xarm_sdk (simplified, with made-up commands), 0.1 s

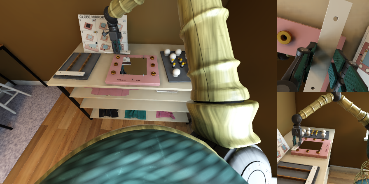R 895 -110 102, 1 0 -100, 93 -38 1, 35. Base. Head -19 52. Camera 121 -25 522, 58 -20 -79, -33 -95 0
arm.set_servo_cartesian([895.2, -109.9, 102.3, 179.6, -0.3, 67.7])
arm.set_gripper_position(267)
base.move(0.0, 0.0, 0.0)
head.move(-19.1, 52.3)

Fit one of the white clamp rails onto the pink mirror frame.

arm.set_servo_cartesian([899.9, -164.6, 102.0, 179.6, -0.4, 67.8])
arm.set_gripper_position(194)
head.move(-19.0, 52.3)
